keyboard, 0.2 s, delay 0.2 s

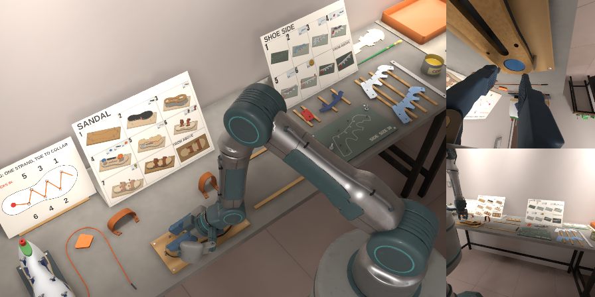R -147 1301 772, -69 73 -5, 0 -6 -100, 44. Base. Camera 1354, 0 75 66, 100 0 0

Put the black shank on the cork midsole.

> d1 r4
